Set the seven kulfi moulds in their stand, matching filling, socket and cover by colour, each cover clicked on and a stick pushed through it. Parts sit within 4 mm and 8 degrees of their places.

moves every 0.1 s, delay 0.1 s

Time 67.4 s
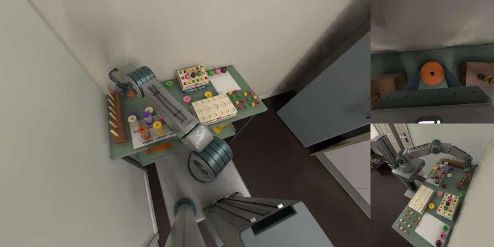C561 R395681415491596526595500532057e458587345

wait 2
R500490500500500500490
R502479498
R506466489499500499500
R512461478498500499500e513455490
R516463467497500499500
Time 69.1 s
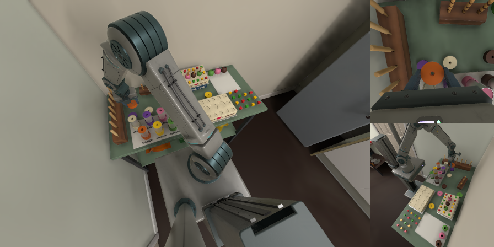C561 R420653366495598518595499533057e476536318

R525491452497500499500
R524493454497500498500
R521496458
R515501469499500499500
R509504482
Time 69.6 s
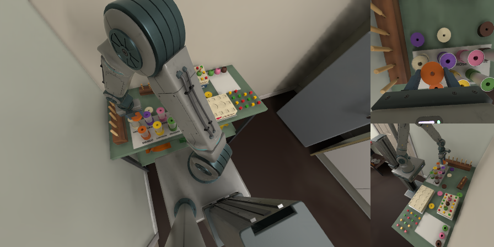C561 R432649342497599515594498533057e486526304

R504503493
R501501498499500500500
hold
hold
hold
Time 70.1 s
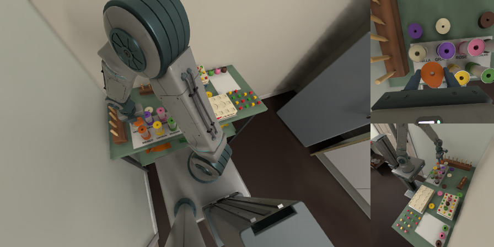C561 R434650337497599514594498533057e487525302

hold
R503504493
R506508486
R508511481
R509512481
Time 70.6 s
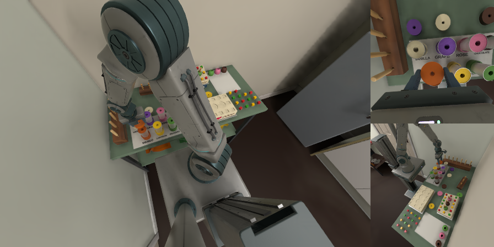C561 R436652333497599514594498533057e486525301

R508509485
R506505490501500500500
R503504495507500503500
R501504498512500506500e493498475
R499504499509500505500e492500481
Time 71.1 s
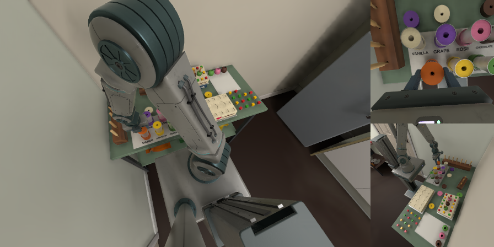C561 R439656327494598520595499533057e485524296

R499505500e492502492
R500506502e494503499
R500504501500500500510e496502501
R500502500e497501501
Re498501500
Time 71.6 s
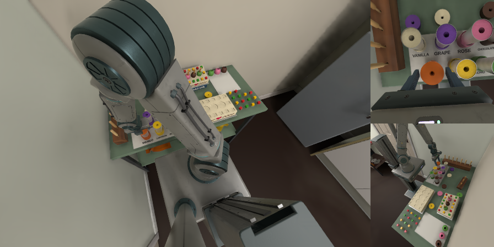C561 R439658327491596526595500532067e481525291

hold
R500498500
R500489500
R500481501
R499484504
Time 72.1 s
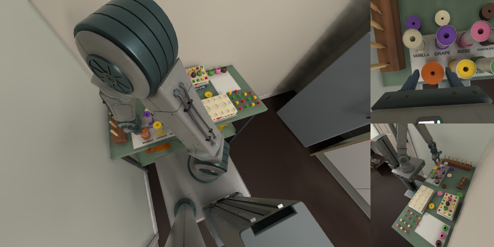C561 R439656327491596526595500533067e483524291

R498494506
R498500505
R499500502
hold
R500500500500500500469
